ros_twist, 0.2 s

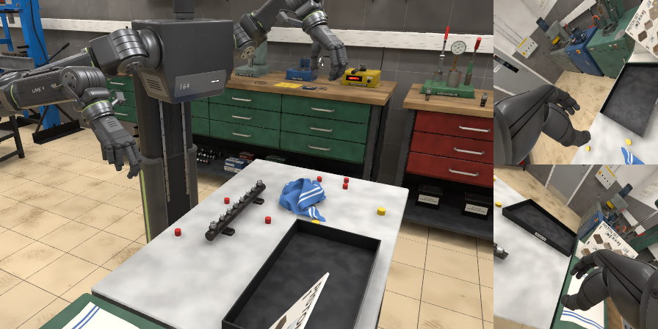R 351 -384 267, -1 0 -100, 99 14 -1, 36, tips 13 15 105, 20 62 106, 5 64 105, -9 34 55, -18 33 50. L 516 84 437, 0 0 -100, -100 7 0, 39, tips 13 -14 105, 18 -65 106, 3 -65 105, -10 -64 102, -23 -65 92. Base. Camera 1074 -710 603, -66 63 -40, 69 73 1

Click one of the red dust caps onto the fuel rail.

right_twist: {linear: {x: 0.074, y: 0.073, z: -0.198}, angular: {x: -0.01, y: 0.01, z: 0.28}}
right_gripper: {position: 0.032}
right_thumb: {thumb_x: 0.000, thumb_y: 0.003, thumb_z: 0.001}
right_index: {index_x: 0.000, index_y: -0.011, index_z: 0.000}
right_middle: {middle_x: 0.000, middle_y: -0.008, middle_z: 0.000}
right_ring: {ring_x: 0.000, ring_y: 0.000, ring_z: 0.000}
right_little: {little_x: 0.000, little_y: 0.000, little_z: 0.000}
left_twist: {linear: {x: -0.065, y: 0.161, z: -0.156}, angular: {x: 0.01, y: -0.02, z: -0.12}}
left_gripper: {position: 0.031}
left_thumb: {thumb_x: 0.000, thumb_y: -0.022, thumb_z: 0.000}
left_index: {index_x: 0.000, index_y: 0.041, index_z: 0.000}
left_middle: {middle_x: 0.000, middle_y: 0.038, middle_z: 0.000}
left_ring: {ring_x: 0.000, ring_y: 0.020, ring_z: 0.000}
left_little: {little_x: -0.001, little_y: 0.008, little_z: -0.004}
cmd_vel: {linear: {x: 0.000, y: 0.000}, angular: {z: 0.00}}
